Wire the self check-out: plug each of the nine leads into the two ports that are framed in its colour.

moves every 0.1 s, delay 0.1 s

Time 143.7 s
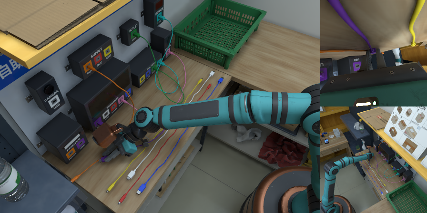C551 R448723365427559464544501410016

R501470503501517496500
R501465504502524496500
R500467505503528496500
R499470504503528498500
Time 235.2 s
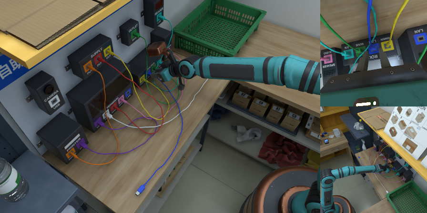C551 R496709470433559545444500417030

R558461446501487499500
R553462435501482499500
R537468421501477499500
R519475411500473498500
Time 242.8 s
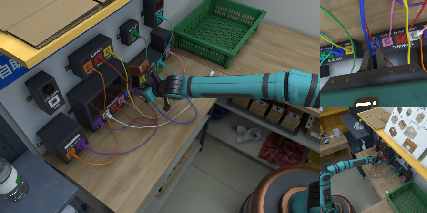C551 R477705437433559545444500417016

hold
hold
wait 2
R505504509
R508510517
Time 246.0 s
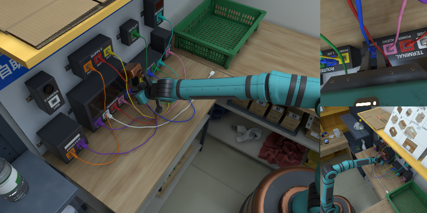C551 R469714441433559545444500417016

R494499504
hold
R495499504501500501500
hold
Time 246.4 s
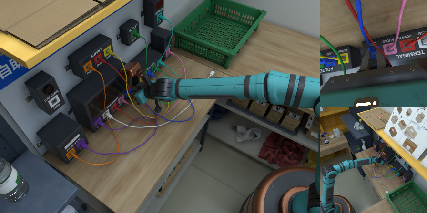C551 R469714442434560545444500417016

hold
hold
R498499502
R500498500
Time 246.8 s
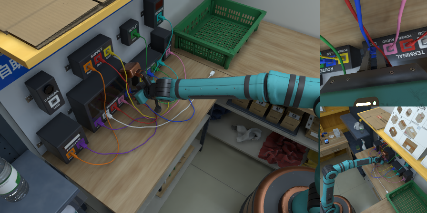C551 R469714441434560545443500418016

R501498500
R502498500500500501514
hold
hold
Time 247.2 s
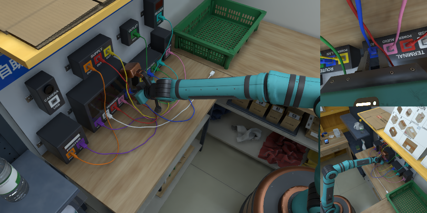C551 R469714442433559545444500417030

hold
R502497499
R504494497
R508489494
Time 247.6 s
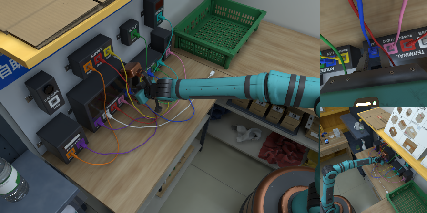C551 R469714442433559545443500417030

R518482487
R529477480500501500500
R545471471499505500500
R559466466498511499500
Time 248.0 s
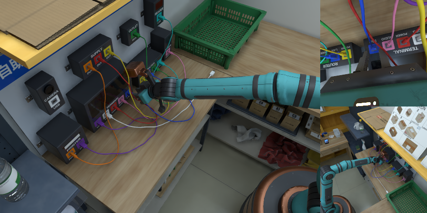C551 R473710439433559546443500418030

R571463468497518499500
R578463476496524499500
R583468496496529499500
R585475517497533499500
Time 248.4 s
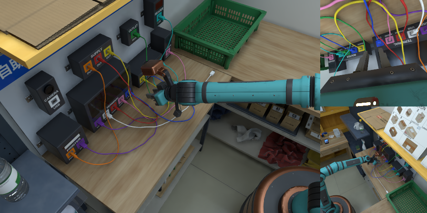C551 R492700429441561553432498426030

R581484538497535499500
R576490552498537499500
R571495560498538499500
R568498563499539499500
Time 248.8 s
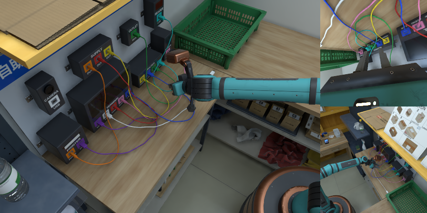C551 R519693439465563569409496458030

R566499564500540499500
R565499564501540498500
R564499563502539498500
R564499561503539498500
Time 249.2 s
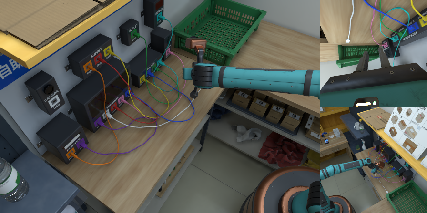C551 R536693455491564576400496493030

R563502559503539498500
R561508557503538497500
R556522553503534496500
R549537546503529495500
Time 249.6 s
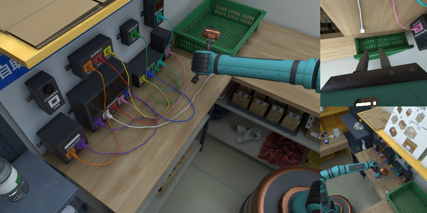C551 R558694476527562574407497536030

R535544532502520496500
R521543519
R510533508
R504522502
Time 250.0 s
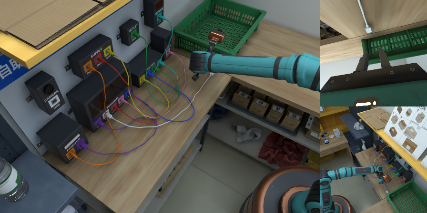C551 R568707486544559567417499555030

R502512500
hold
hold
hold
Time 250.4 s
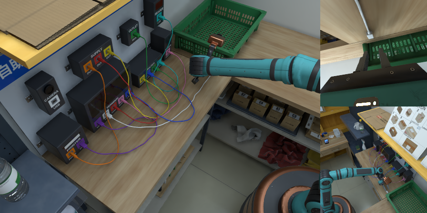C551 R569711486545559567417500556030

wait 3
R500498498
hold
hold
R500512498
R499525498500500499500
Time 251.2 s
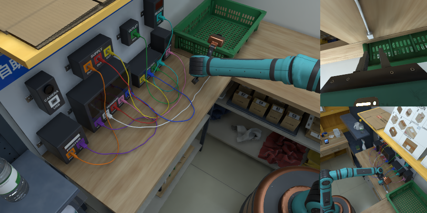C551 R569711486545559567417500556030

R499533498
R500531498
R501522498
R501514498
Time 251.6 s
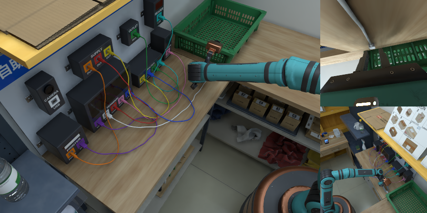C551 R569721486545559567417501556030

R500508499
R500504499500500500470
hold
hold
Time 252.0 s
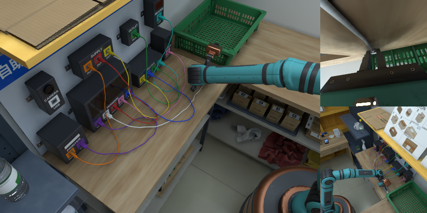C551 R568724486545559567417501556016

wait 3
R502483497
R502466493
R500445480
R496433466
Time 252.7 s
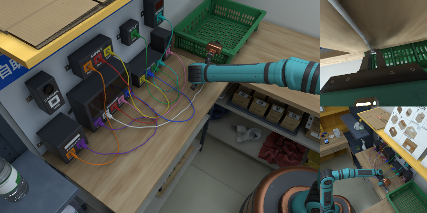C551 R569719485545559567417501556016

R489434448
R483440436
R478450427
R475455422
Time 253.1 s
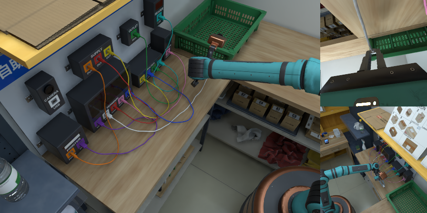C551 R565700470545559567417500555016

R473459420
R470462419
R466465421498493501500
R461467422496484502500
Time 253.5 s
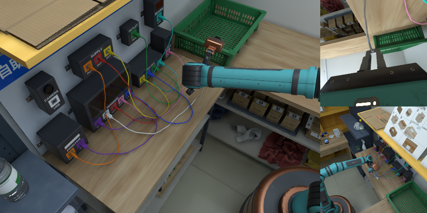C551 R557687446545558568417500555016

R456468424495474503500
R452469425494468504500
R448471426494465504500
R444472426494463503500
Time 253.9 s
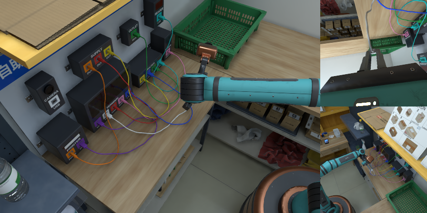C551 R543678423526563573406500533016

R441473427495463503500
R438473428496463502500
R434474432497464502500
R430474435498465502500
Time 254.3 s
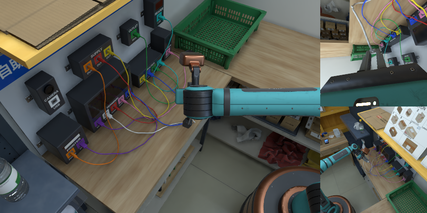C551 R525670401496567574400499496016

R426476440499466502500
R422478443500468502500
R419479447501469502500
R417479450501470502500
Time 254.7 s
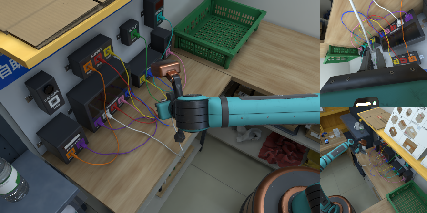C551 R503663383471567568408498462016

R415480454502470502500
R413479458503471503500
R410480466504473504500
R408481477505475504500
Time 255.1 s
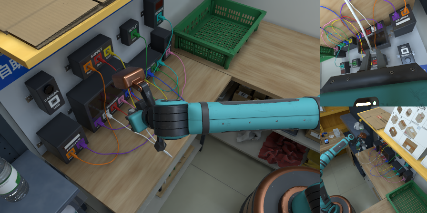C551 R477657369451565557423499436016

R408483493505478504500
R408484509505481505500
R411487523504486504500
R415491532
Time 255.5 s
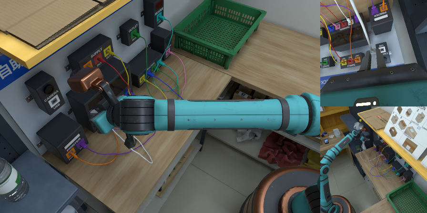C551 R449652366437561548440500420016

R429497533
R445503529
R465504521
R480502514
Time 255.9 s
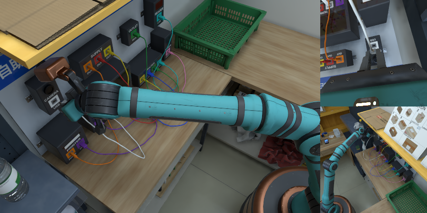C551 R427651375434560545444500417016

R490501507
hold
hold
hold
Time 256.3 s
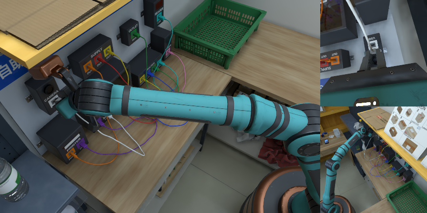C551 R423652378433559545444500417016

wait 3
R502498502
hold
R503498502
hold
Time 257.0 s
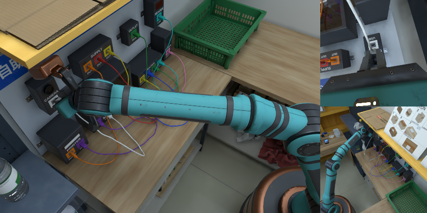C551 R423652378433559545444500417016

hold
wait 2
R498507503
R494515506
R492521507
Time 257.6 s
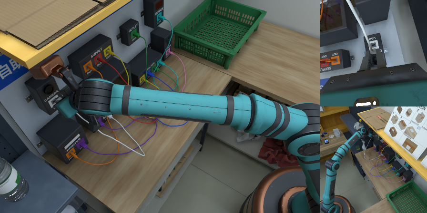C551 R424652378433559545444500417016

R492519507
R493513507
R494507507
R494503506
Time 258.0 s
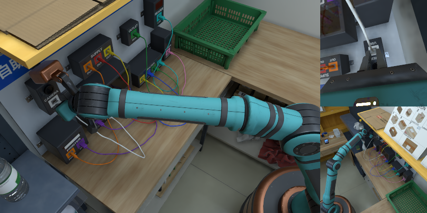C551 R421658380433559545444500417016

R494500505
R496498504
R496497504
R497498504500500501500
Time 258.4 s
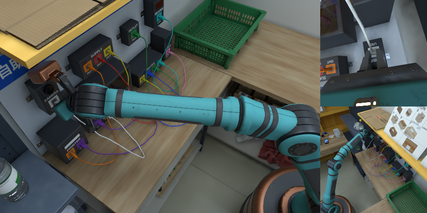C551 R419660382433559545444500417016

R497498504
R496499504
hold
hold
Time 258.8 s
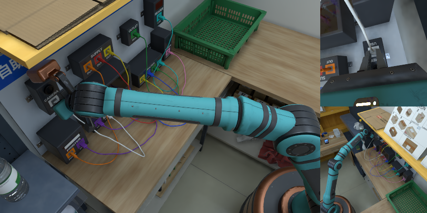C551 R418659382434560545444500417016

R498499503
R499499502
R500499501
R501499501
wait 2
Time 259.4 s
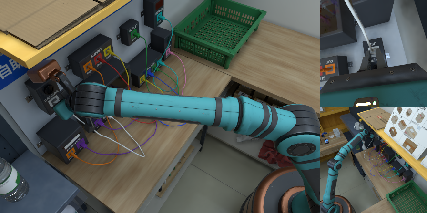C551 R418660382433559545444500417016

hold
R502499501
R502499500
R502499499
R501498498
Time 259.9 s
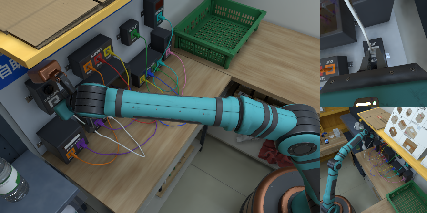C551 R418660382433559545444500417016

hold
R500498500
R499498502
R498498503
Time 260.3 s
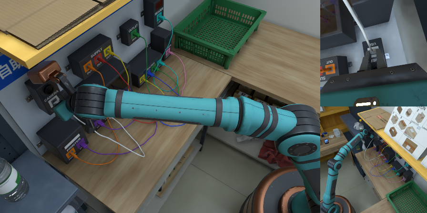C551 R418660381433559545444500417016

R498498502
R497498502
hold
hold
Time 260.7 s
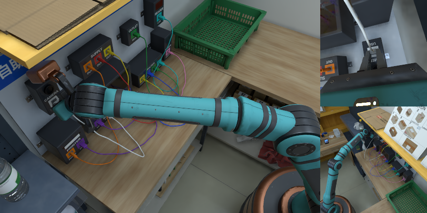C551 R418660381433559545444500417016

hold
R500499500
R502499499
R504499501
R506499504
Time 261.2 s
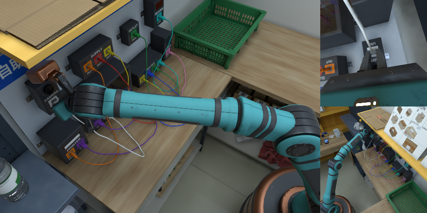C551 R418659381433559545444500417016

R505498505
R503497504
R500498503
R498498503
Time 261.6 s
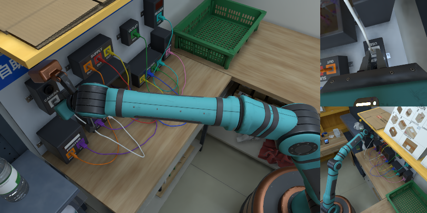C551 R419660382433559545444500417016

hold
R499498504
hold
R499499503
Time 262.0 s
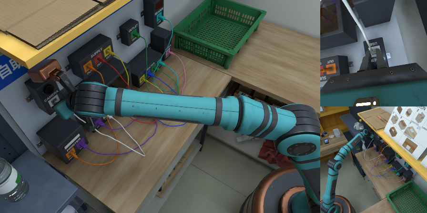C551 R419660382434559545444500417016

R499499503501500501500
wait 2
R501499501
R503499500
R502500499
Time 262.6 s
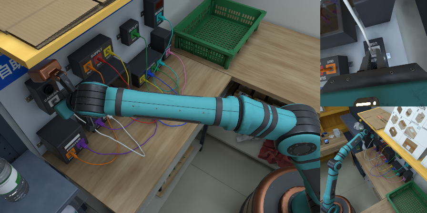C551 R419660382433559545444500417016

R501501497
R500500497
R500499499
R499498501
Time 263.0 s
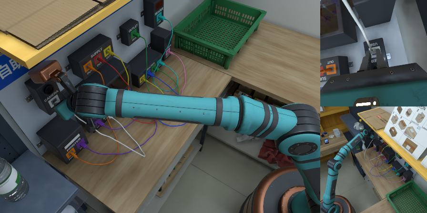C551 R419660382433559546444500417016

R498498503
hold
R499499502
hold
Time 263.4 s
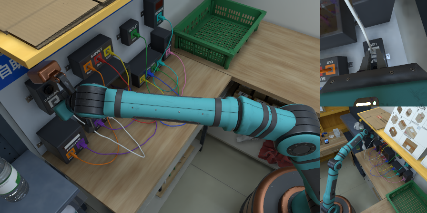C551 R418660382433559546444500417016

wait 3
R497499502
R495498503
R494498504
R493499505
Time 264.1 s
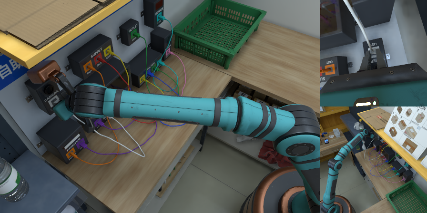C551 R418660382434559546443500418016

R491500507
R491501507
hold
R492501506501499502500
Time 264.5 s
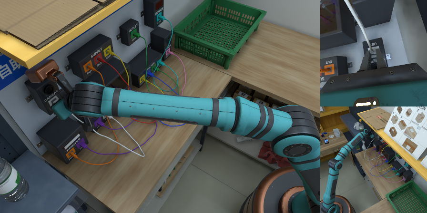C551 R417660382435560546443501418016

hold
hold
hold
hold
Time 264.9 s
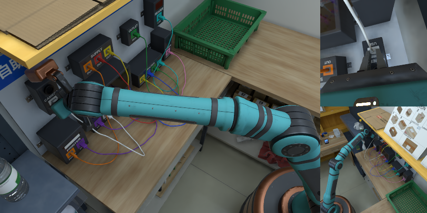C551 R417660383434560545444501417016

R498500502
R501499500
hold
R502499500500500501514
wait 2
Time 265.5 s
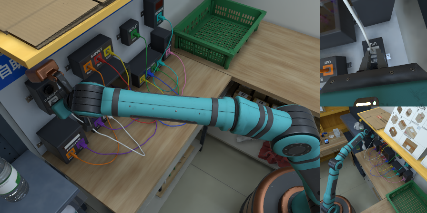C551 R416660383434559546444500417028

hold
R503497499
R504494498
R509489495
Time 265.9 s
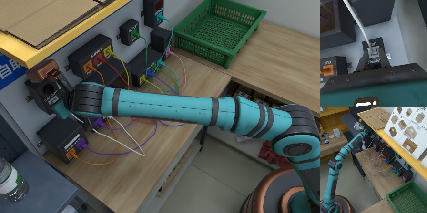C551 R417660383434559546444500417030

R520487488
R534487479500500499530
R550488468
R563486460
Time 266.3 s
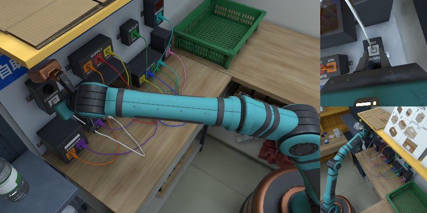C551 R421658380434559545444500417040

R571484454
R573483453
R564484458
R551486467500500500500
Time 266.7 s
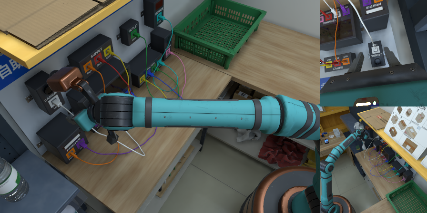C551 R440654367434559546444501417060

R533491479
hold
hold
hold
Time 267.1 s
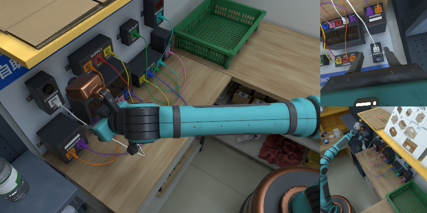C551 R453650358434559546444501417060

hold
hold
hold
hold
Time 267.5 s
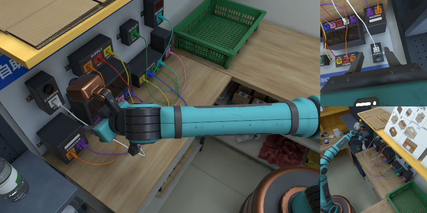C551 R453650358434559546444501417060

hold
hold
hold
hold
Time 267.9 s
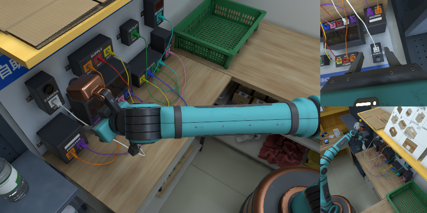C551 R453650358434559546444501417060

done
